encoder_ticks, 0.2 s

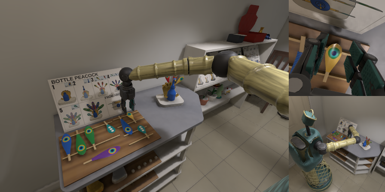R joints 87 27 77 81 91 76 48, 849 -79 840, -2 0 -100, 9 -100 0, 41. Torso joints 675. Base. Camera 204 158 1376, 74 -40 -54, -45 -89 4
3042,2360,2922,2965,3081,2914,2592,41,675,0,0,2048

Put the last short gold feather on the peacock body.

3037,2357,2919,2961,3079,2908,2591,41,675,0,0,2048
